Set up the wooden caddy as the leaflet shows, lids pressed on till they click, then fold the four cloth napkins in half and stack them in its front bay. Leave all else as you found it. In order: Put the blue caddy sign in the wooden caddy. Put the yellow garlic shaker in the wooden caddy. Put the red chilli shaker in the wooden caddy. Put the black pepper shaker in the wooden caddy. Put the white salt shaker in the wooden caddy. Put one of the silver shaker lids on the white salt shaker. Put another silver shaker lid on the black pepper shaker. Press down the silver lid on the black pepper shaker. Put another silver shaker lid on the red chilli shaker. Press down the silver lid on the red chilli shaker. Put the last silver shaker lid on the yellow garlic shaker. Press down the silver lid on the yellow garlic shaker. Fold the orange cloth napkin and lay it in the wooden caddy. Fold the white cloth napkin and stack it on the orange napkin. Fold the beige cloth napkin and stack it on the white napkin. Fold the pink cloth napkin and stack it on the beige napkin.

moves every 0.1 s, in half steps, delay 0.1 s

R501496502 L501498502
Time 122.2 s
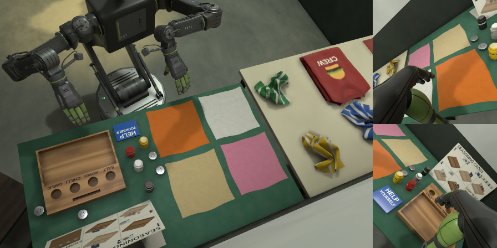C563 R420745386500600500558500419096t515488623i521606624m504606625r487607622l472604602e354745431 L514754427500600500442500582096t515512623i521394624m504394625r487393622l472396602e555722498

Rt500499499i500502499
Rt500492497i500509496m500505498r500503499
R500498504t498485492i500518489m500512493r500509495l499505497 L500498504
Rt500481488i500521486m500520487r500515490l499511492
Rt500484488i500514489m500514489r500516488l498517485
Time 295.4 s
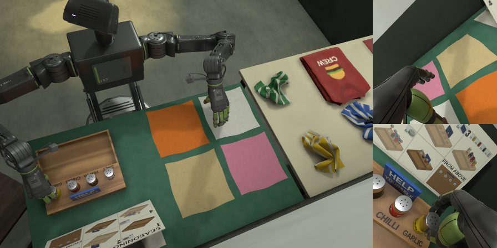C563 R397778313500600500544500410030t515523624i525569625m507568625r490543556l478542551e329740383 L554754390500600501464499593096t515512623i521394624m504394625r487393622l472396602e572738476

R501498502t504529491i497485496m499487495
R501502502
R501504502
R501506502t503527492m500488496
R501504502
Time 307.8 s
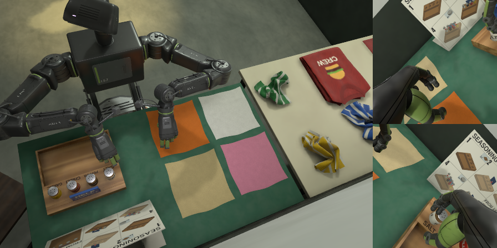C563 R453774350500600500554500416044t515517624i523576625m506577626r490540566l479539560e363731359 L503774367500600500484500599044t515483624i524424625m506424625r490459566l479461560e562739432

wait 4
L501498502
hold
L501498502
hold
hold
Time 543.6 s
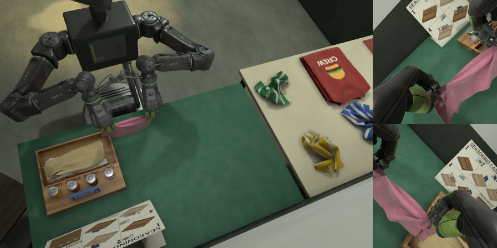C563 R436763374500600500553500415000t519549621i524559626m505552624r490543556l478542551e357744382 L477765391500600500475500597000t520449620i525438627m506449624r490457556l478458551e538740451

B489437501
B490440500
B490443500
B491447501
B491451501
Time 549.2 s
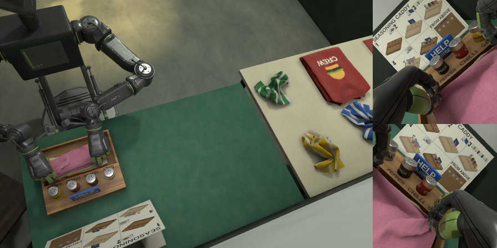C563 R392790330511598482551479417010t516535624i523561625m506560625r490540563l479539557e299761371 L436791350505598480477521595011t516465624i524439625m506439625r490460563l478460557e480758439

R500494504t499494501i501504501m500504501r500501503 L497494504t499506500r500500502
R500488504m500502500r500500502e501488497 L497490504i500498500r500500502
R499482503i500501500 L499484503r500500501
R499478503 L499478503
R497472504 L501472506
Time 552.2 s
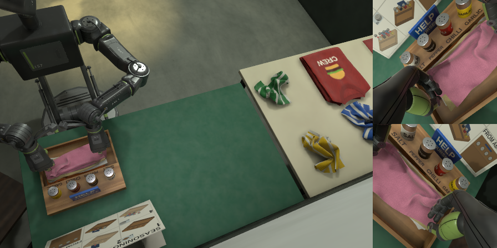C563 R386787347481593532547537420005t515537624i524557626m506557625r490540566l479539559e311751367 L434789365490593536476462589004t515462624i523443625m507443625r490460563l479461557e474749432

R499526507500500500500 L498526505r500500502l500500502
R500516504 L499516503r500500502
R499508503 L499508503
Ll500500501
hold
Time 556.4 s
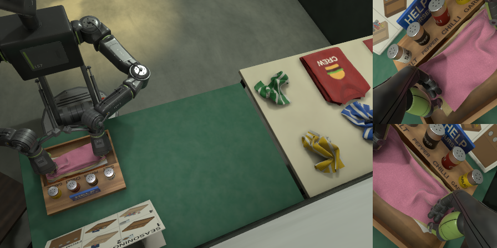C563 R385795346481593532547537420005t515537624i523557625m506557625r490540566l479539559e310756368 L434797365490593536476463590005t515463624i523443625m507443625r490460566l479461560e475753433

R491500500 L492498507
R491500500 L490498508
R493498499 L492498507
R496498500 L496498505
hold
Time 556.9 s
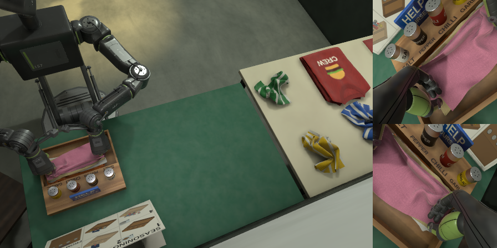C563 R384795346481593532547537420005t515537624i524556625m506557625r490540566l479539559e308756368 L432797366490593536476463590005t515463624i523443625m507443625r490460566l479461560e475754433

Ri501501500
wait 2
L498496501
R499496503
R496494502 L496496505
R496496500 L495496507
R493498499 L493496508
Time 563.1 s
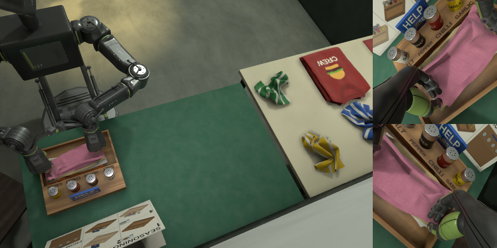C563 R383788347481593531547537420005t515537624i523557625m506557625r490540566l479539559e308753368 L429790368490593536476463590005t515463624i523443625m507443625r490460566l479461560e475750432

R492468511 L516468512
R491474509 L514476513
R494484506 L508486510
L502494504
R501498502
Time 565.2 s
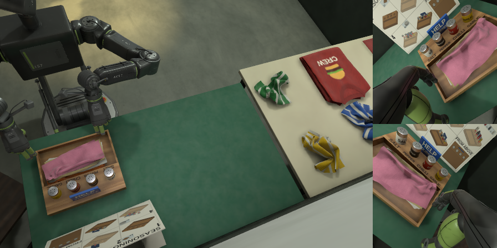C563 R368769358493599515544516412070t515504624i523589625m506589625r490540566l479539559e290745372 L436770387495599515470484594070t515496624i523411626m507411625r490460566l479461560e487743448

R472482527494502497500 L508482539492496498500
R472484527494502497500 L509484541494498497500
R472484527493504495500 L507486542494498497500
R472486527494504497500 L507488542493498499500
R473490526494502497500 L508492539495496498500
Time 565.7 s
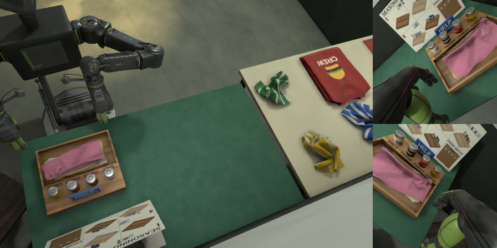C563 R361765364497600508542509410070t515504624i523589625m506589625r490540566l479539559e281744375 L438767396497600508467491594070t515496624i523411626m507411625r490460566l479461560e491742456

R478492522495502498500 L506494531496498497500
R484496516497502499500 L504496523496498497500e509492520
R491498509 L502498512
hold
hold
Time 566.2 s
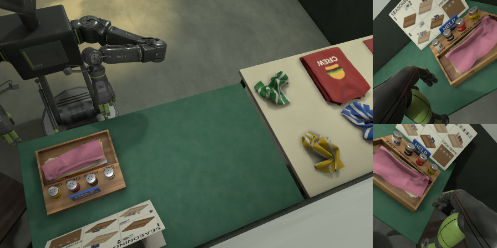C563 R357764368498600505541505409070t515504624i523589625m506589625r490540566l479539559e277744378 L439766402499600505465495593070t515496624i523411626m507411625r490460566l479461560e493741460

hold
hold
hold
hold
hold
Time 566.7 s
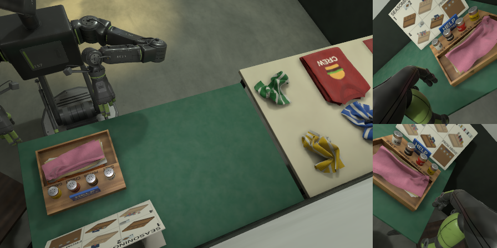C563 R357764368498600505541506409070t515504624i523589625m506589625r490540566l479539559e278744377 L439766402499600505465495593070t515496624i523411626m507411625r490460566l479461560e493741460

hold
hold
hold
hold
hold
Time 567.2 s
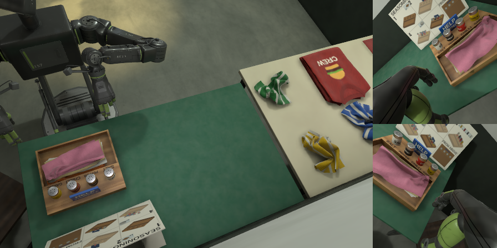C563 R357764368498600505541506409070t515504624i523589625m506589625r490540566l479539559e278744377 L439766402499600505465495593070t515496624i523411626m507411625r490460566l479461560e493741460

done
